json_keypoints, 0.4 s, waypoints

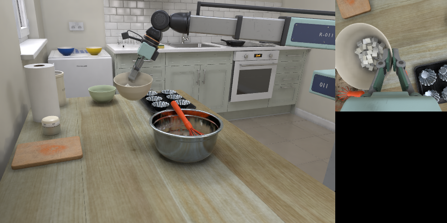R 817 -351 213, 47 -8 -88, -20 -98 -2, 5. Camera 1027 605 428, -33 -88 -35, -94 34 2
{"arm": {"points": [760.6, -341.4, 318.8, 819.8, -338.6, 213.7, 814.8, -363.2, 213.3]}}

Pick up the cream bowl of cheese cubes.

{"arm": {"points": [689.9, -216.7, 357.9, 747.2, -230.2, 252.9, 750.1, -249.1, 258.8]}}
